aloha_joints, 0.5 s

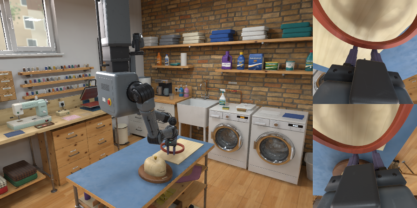R joints 15 -7 -31 66 -14 -83 7, 444 9 82, -1 -1 -100, 63 -78 0, 40. L joints 44 1 -19 26 -32 -64 -96, 600 170 84, 1 0 -100, -66 76 0, 41. Torso joints 639. Base. Camera -586 -1269 903, 56 80 -23, 81 -58 -3
[0.761, 0.019, -0.329, 0.458, -0.561, -1.122, -1.682, 0.44, 0.270, -0.127, -0.540, 1.149, -0.245, -1.453, 0.115, 0.43, 0.639, 0.000, 0.000, 0.000]

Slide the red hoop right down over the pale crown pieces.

[0.773, 0.008, -0.328, 0.412, -0.539, -1.098, -1.706, 0.43, 0.278, -0.129, -0.545, 1.126, -0.247, -1.427, 0.115, 0.43, 0.692, 0.000, 0.000, 0.000]
